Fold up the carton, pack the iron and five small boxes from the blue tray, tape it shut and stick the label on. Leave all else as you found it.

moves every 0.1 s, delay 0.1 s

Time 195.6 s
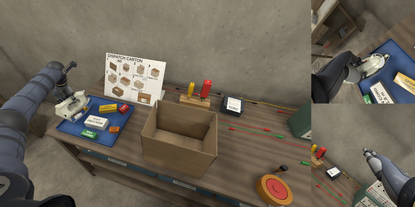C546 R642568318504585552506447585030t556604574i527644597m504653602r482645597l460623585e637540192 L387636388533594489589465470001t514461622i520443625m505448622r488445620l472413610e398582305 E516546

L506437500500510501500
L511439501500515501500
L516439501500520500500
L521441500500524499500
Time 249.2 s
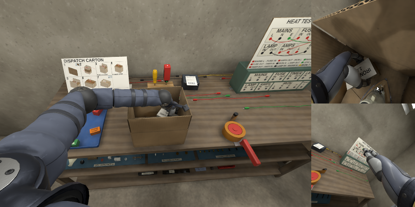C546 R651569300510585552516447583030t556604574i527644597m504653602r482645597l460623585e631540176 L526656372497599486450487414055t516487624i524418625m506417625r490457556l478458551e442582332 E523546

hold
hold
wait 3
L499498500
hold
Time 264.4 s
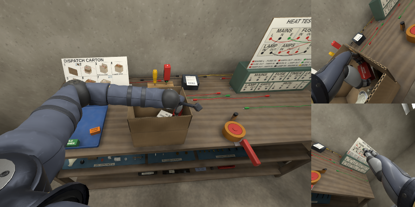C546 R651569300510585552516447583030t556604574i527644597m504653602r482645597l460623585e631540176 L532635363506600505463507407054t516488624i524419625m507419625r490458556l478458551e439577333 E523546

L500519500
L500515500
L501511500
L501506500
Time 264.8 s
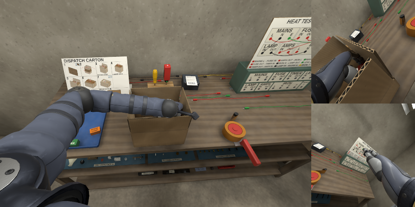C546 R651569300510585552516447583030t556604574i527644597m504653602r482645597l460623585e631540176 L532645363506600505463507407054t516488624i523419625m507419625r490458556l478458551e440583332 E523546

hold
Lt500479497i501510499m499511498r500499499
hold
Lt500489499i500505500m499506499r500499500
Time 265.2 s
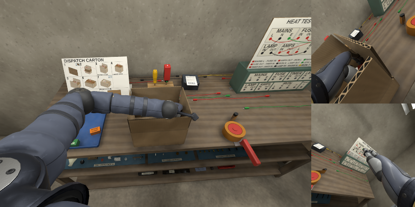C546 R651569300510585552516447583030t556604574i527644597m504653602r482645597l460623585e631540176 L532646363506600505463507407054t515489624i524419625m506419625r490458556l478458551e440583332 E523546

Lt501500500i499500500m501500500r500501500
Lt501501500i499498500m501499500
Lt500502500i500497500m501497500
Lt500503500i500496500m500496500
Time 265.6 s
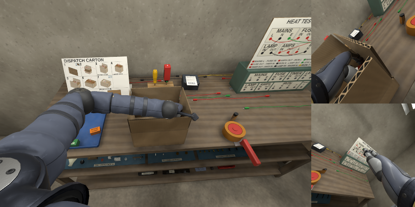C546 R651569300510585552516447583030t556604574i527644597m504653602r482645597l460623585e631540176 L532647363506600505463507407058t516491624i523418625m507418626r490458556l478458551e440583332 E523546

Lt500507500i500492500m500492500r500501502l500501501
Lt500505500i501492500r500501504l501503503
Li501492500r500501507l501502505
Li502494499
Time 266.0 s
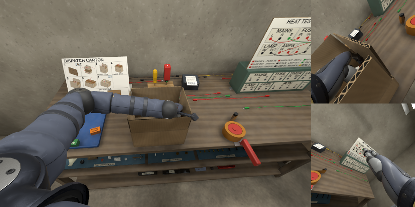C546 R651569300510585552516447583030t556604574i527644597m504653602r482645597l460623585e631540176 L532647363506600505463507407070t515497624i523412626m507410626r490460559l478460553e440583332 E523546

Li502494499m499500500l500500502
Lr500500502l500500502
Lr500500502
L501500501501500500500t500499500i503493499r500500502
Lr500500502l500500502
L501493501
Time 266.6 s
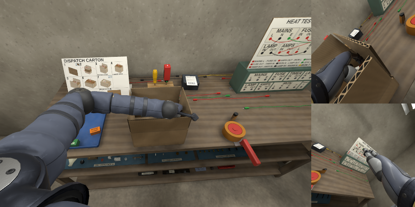C546 R651569300510585552516447583030t556604574i527644597m504653602r482645597l460623585e631540176 L532647362506600505463506407071t515497624i523411626m506410626r490460565l478461557e440583332 E523546

L501479501
L502461501l501500501e497480506
L503448500i502496499e497473508
L503441500i502497499e497473507
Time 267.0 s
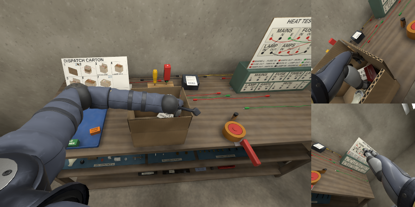C546 R651569300510585552516447583030t556604574i527644597m504653602r482645597l460623585e631540176 L531636362506600505464507407072t515496624i524407625m506410626r490460566l479461559e439579332 E523546

L501440500i502499499e498473506
L500440500e498472505
L500440501i500501500e502470505
L500454500i498503501
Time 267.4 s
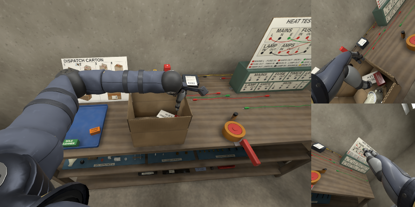C546 R651569300510585552516447583030t556604574i527644597m504653602r482645597l460623585e631540176 L532610362506600505463507407073t515496624i526406624m506410626r490460566l479461559e438568335 E523546

L500478499i498504501
L500495500
hold
hold
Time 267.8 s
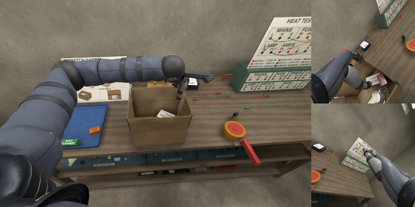C546 R651568300510585552516447583030t556604574i527644597m504653602r482645597l460623585e631540176 L532601362506600505463507407071t515496624i524410625m506410626r490460566l479461559e438561336 E523546

hold
L475499499501508502500t500504500i500496500m500496500
L450498499503516504500t500513500i500488500m500488500
L439497498503519504500t500515499i500486500m500485500
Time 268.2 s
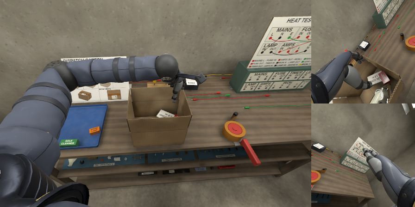C546 R651569300510585552516447583030t556604574i527644597m504653602r482645597l460623585e630540176 L524600362504600506455507411075t515498624i524408625m506408626r490460566l479461559e433561335 E523546

L439497498502519504500e436491470
L442497498502519504500i500496499
L444498498503519504500
L444498498503519504500
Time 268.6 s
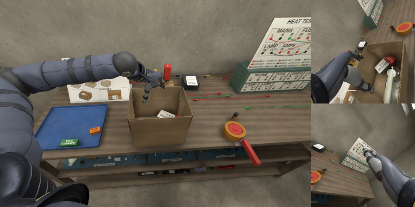C546 R651568300510585552516447583030t556604574i527644597m504653602r482645597l460623585e632540176 L499599361501599510431508428096t515511623i524396625m506395626r490460566l479461559e406558322 E523546

L443497498502519504500
L442497498502519505500
L441498498503520505500
L442498498502520504500
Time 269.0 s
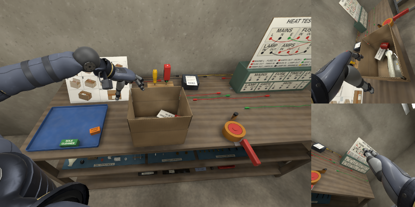C546 R651569300510585552516447583030t556604574i527644597m504653602r482645597l460623585e631540176 L473598361498599515413505451096t515511623i524395624m506394626r490460566l479461559e387556303 E523546

L443498499502519504500
L443498499503519505500
L443498498503520505500
L442498498502520505500
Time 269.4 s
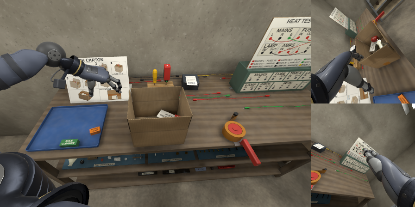C546 R651569300510585552516447583030t556604574i527644597m504653602r482645597l460623585e631540176 L447597360497598520402501479096t515511623i524395624m506394626r490460566l479461559e378553287 E523546

L442498498502519505500
L442498498502519505500
L447498498502518504500e498503495
L468499499501512503500
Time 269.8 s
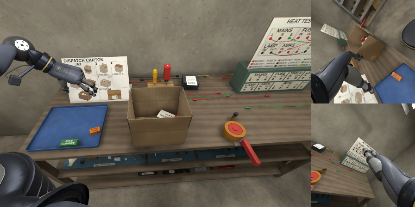C546 R651569300510585552516447583030t556604574i527644597m504653602r482645597l460623585e631540176 L421596359498597525400495508096t515511623i524395624m506394626r490460566l479461559e375551279 E523546

L490500500
L500500501
hold
hold
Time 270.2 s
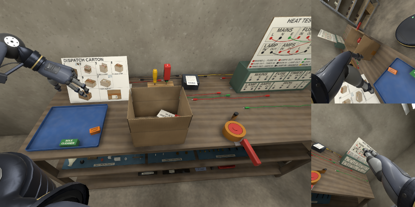C546 R651568300510585552516447583030t556604574i527644597m504653602r482645597l460623585e631540176 L416595359498597526401494515096t515511623i524395624m506394626r490460566l479461559e375552278 E523546

hold
B500500505
B500500519
R500500501 L499500500 B500500537
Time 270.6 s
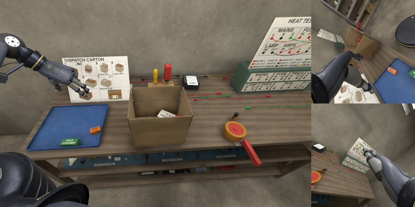C546 R651568300510585552516447583030t556604574i527644597m504653602r482645597l460623585e631540175 L416595359497597526401493515096t515511623i524395624m506394626r490460566l479461559e375552279 E523546

B500500551
R498499501 L497501500 B500500555
R498499501 L498501499 B500500550
L500500499 B500500538
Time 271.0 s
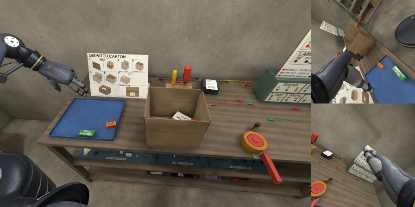C546 R651568301510585552516447583030t556604574i527644597m504653602r482645597l460623585e632541176 L416595359498597526401494515096t515511623i524395624m506394626r490460566l479461559e375552278 E523546

B500500520
R502501498 L503499500
R502501498 L503499501
hold
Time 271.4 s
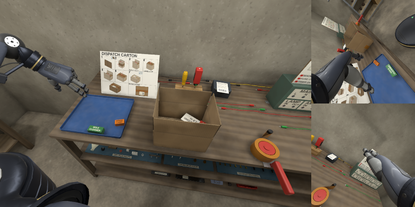C546 R651568300510585552516447583030t556604574i527644597m504653602r482645597l460623585e631540177 L416595359498597526401494515096t515511623i524395624m506394626r490460566l479461559e375552278 E523546

hold
hold
L501526501
L503551501
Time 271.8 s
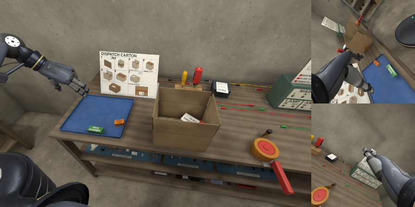C546 R651568300510585552516447583030t556604574i527644597m504653602r482645597l460623585e631540176 L416596359498596526401494515096t515511623i524395624m506394626r490460566l479461559e375552279 E523546

L503559501500501500500
L503559501
L502560501
L502559500
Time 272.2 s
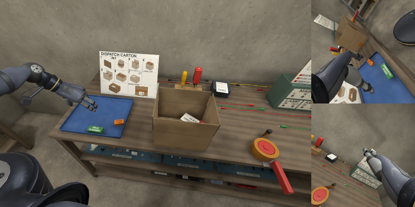C546 R651568300510585552516447583030t556604574i527644597m504653602r482645597l460623585e631540176 L417626360498597525401494515096t515511623i524395624m506394626r490460566l479461559e376553283 E523546

L503558500
L503554501501501500500
L501533500
L500510500
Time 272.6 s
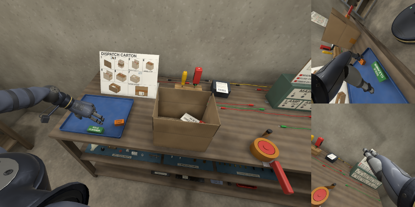C546 R651568300510585552516447583030t556604574i527644597m504653602r482645597l460623585e631540176 L418647360498597526402493516096t515511623i524395624m506394626r490460566l479461559e379556290 E523546

L500500499
hold
hold
hold
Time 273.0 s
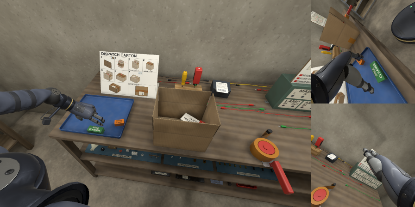C546 R651568300510585552516447583030t556604574i527644597m504653602r482645597l460623585e631540177 L418648360498596526402493516096t515511623i524395624m506394626r490460566l479461559e380557292 E523546

L499514499
L498528497
L498530498500499500500
L499527499
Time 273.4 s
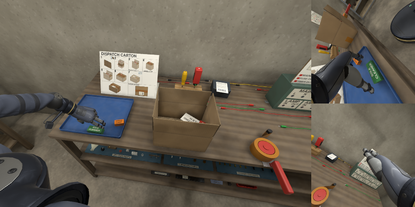C546 R651568300510585552516447583030t556604574i527644597m504653602r482645597l460623585e631540176 L418656359498597526402493516096t515511623i524395624m506394626r490460566l479461559e381558294 E523546

L500525500
L500523500
L500514499
hold
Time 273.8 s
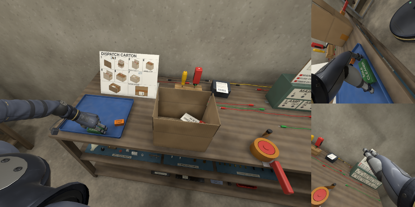C546 R651568300510585552516447583030t556604574i527644597m504653602r482645597l460623585e631540176 L418666359498597526401494515096t515511623i524395624m506394626r490460566l479461559e384563298 E523546

L500500500
hold
Lt500497501i500504501m500503500
Lt500496501i500505501m500504500
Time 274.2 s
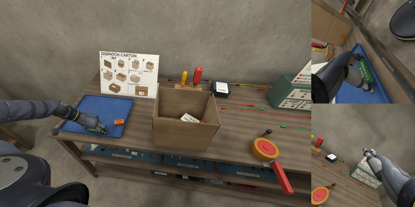C546 R651568300510585552516447583030t556604574i527644597m504653602r482645597l460623585e631540176 L418667359498596526401493515096t515511623i524395624m506394626r490460566l479461559e385563299 E523546

Li500505501
Lt500494500i500500499m500504499
Lt499499500i500494498m500504499
Li500493498m500505500
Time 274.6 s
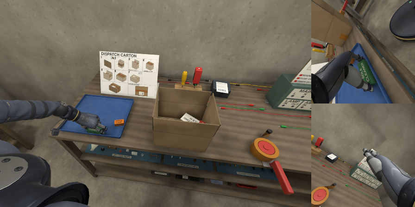C546 R651568300510585552516447583030t556604574i527644597m504653602r482645597l460623585e631540176 L418667359498596526401493515091t515507624i524403627m506400625r490460566l479461559e385563299 E523546

Lm500506500
Lm500506500
Lm500505500
Lm500505500
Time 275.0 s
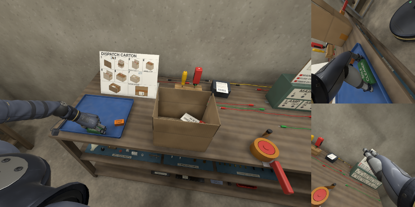C546 R651568300510585552516447583030t556604574i527644597m504653602r482645597l460623585e631540176 L418667359498596526401493515090t515508624i524398625m506407625r490460566l479461559e385563299 E523546

Lm500505500
Lt500491502i500502501m500503500
Lt501482503i500506502m500506500r500500497l500500498
Lt501475502i499509502m500509499
Lt501479502m500511499r500500497l501500497
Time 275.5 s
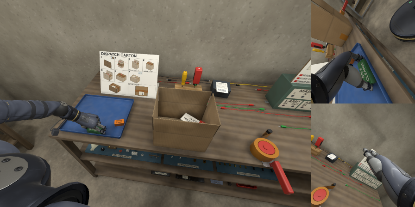C546 R651568300510585552516447583030t556604574i527644597m504653602r482645597l460623585e631540176 L418667359497596526401493515084t515504625i524401627m506407625r490460565l479461558e385563299 E523546

Lt500481502m500513499r500500497l501499497
Lr500500497
Li500504501r500500497l500500498
Li500503501m500511499r500500497l500500498
hold
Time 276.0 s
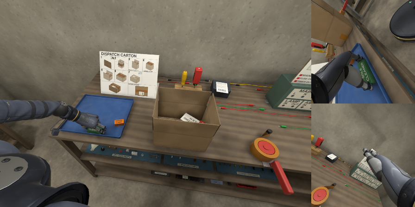C546 R651568300510585552516447583030t556604574i527644597m504653602r482645597l460623585e631540176 L418667359498596526401493515083t515504625i523404627m506409625r490460561l479460555e384563299 E523546

Lr500499497l500499498
hold
L500499500
L500490500t499481502r500499499l500499499
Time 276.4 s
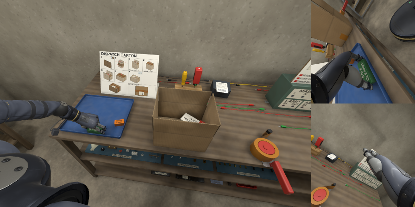C546 R651568300510585552516447583030t556604574i527644597m504653602r482645597l460623585e631540176 L418667359497596526401493515082t515503625i523403627m506408625r490459557l479459552e384563299 E523546

L500478500
L500466500
L501456500r499499499
L507452500
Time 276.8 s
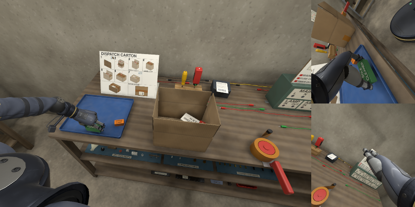C546 R651568300510585552516447583030t556604574i527644597m504653602r482645597l460623585e631540176 L418658359498596526401493515082t515503625i523403627m506408625r490459557l478458551e382559295 E523546

L515451501
L527455503
L537460504
L542463504
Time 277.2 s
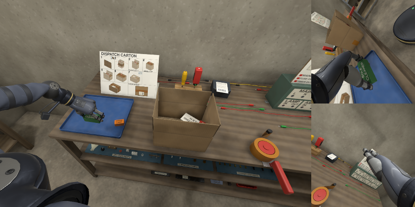C546 R651568300510585552516447583030t556604574i527644597m504653602r482645597l460623585e631540176 L424637360497596527401493515082t515503625i523403627m506408625r490458556l478458551e378554288 E523546

L544464503
L544464503
L544464504
L544464504
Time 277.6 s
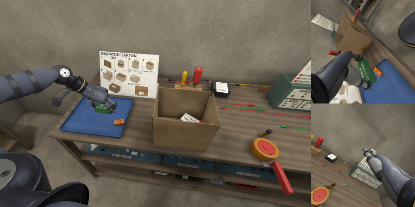C546 R651568300510585552516447583030t556604574i527644597m504653602r482645597l460623585e631540176 L443620361497596526401493515082t515503625i523403627m506407625r490458556l478458551e380555291 E523546

Re500500501 L545466504e514500524
L548470504500501499500e517499528
L550473504500502500500e522498532
L552481504500503500500t499482501i501504501r500499500e526498534
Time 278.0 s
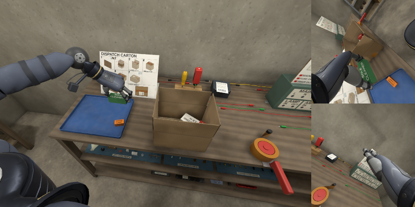C546 R651568300510585552516447583030t556604574i527644597m504653602r482645597l460623585e631540176 L464606363498596526401494516082t515503625i523403627m506407625r490458556l478458551e386556302 E523546

L554488505500503499500e531498535
L556494506500503499500
L556496506500503500500
L556498505501503500500
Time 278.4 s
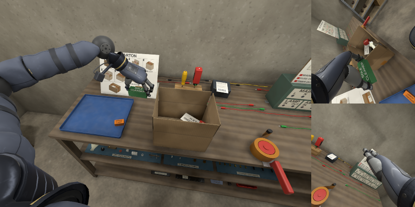C546 R651568300510585552516447583030t556604574i527644597m504653602r482645597l460623585e631540176 L488599366499597526402494520082t514502625i524403627m506408625r490457556l478458551e400555318 E523546

L556499505501503500500
L556500505500503500500e546497526
L556499505500503499500e548496521
L556499506501503499500e549498518
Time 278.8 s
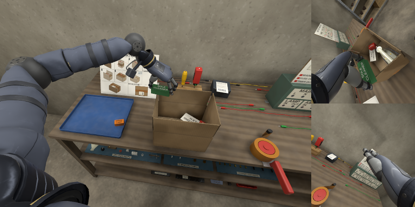C546 R651568300510585552516447583030t556604574i527644597m504653602r482645597l460623585e631540176 L513599368500597526403493525082t514502625i524403627m506408625r490457556l478458551e420554331 E523546

L556499506e551499514
L556499505501502500500e554499511
L552499505501503499500e552500506
L531500503
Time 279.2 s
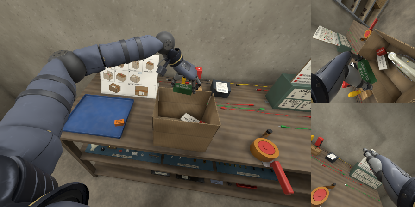C546 R651568300510585552516447583030t556604574i527644597m504653602r482645597l460623585e631540176 L538599371501597526404493529082t514502625i524403627m506408625r490457556l478458551e443554337 E523546

L509500501
hold
Lt501483502i499504501m500513499
L498500500500500500500
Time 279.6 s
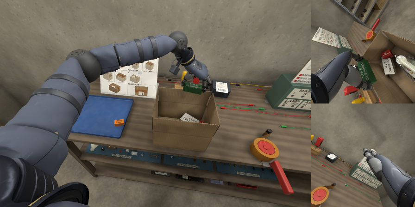C546 R651568300510585552516447583030t556604574i527644597m504653602r482645597l460623585e631540176 L547599372502596526405494530082t514502625i524403627m506408625r490457556l478458551e451554338 E523546

hold
L500510498
L498527494500500498500
L496540493
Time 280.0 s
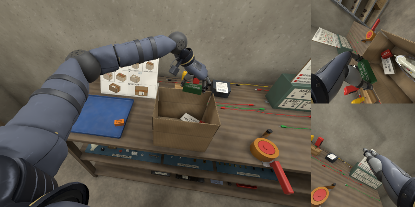C546 R651568300510585552516447583030t556604574i527644597m504653602r482645597l460623585e631540176 L546601371502596526405494530082t515503625i523403627m506408625r490457556l478458551e451555338 E523546

L497546497e496521498
L499548500e501520498
L501548500e503523497
L501548499e504524496
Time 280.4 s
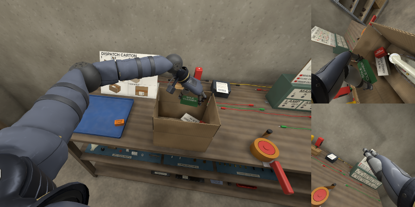C546 R651568300510585552516447583030t556604574i527644597m504653602r482645597l460623585e632540176 L546620370504596526405495530082t515503625i523403627m506408625r490457556l478458551e450564337 E523546

L500547499e505525495
L499540500e505522495
L499528500e505514497
L500519500e503508498
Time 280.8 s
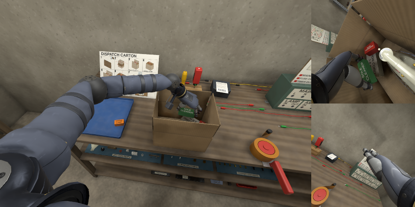C546 R651568300510585552516447583030t556604574i527644597m504653602r482645597l460623585e631540176 L546641369503596526405495530082t515503625i523403627m506408625r490457556l478458551e452575335 E523546

L500515499t499483502
L500510500
L500504500
hold
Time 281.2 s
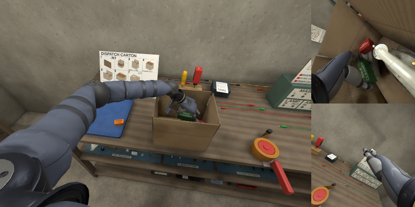C546 R651568300510585552516447583030t556604574i527644597m504653602r482645597l460623585e631540176 L545647370503596526405495530083t515503625i523403627m506408625r490457556l478458551e453578334 E523546

hold
Lt500491501i500502500m500506500
Lt501500500i499500500m500501500
Lt500501500i500499500m500498500
Lt500501500i500498500m500496500
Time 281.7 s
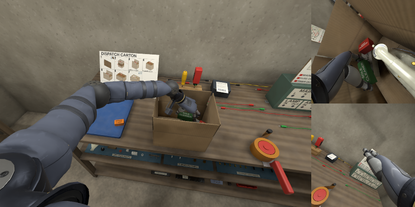C546 R651568300510585552516447583030t556604574i527644597m504653602r482645597l460623585e631540176 L546648369504596526405495530085t515506625i523403627m506408625r490457556l478458551e453578334 E523546

Lt500502500m500496500
Lt500504499i500497499m500491500r500501502l500501501
Lt500505499i500495499m500489500r500502504l500502504
Li500494499r500501503l500501503
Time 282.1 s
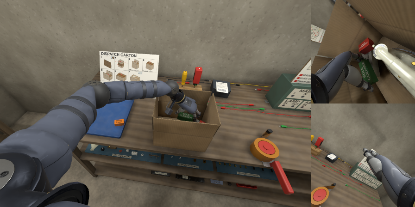C546 R651568300510585552516447583030t556604574i527644597m504653602r482645597l460623585e631540176 L546647369504596526405495530094t515509624i523400626m506400626r490458557l478459552e453578334 E523546

Li500496499r500501506l501501506
Lt500502500i500497499
Lr500501505l501501504
Lr500500502
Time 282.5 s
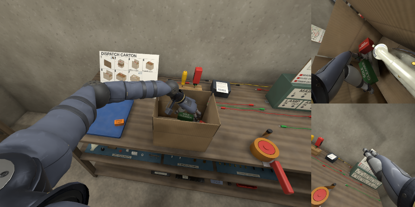C546 R651568300510585552516447583030t556604574i527644597m504653602r482645597l460623585e631540176 L546647369504596526405495530096t515513623i523394624m506394625r490460564l479461559e453578334 E523546

Lr500500502
hold
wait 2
L500492500
L500478500
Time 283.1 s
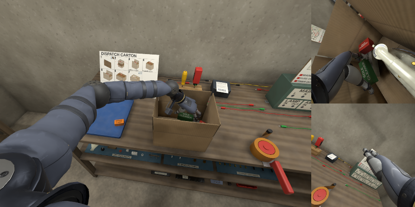C546 R651568300510585552516447583030t556604574i527644597m504653602r482645597l460623585e631540176 L546646369504596526405495530096t515512623i523394624m506394625r490460566l479461559e453577335 E523546

L500462500
L500450500e491473505
L499443500e492470505
L499441500e494470504
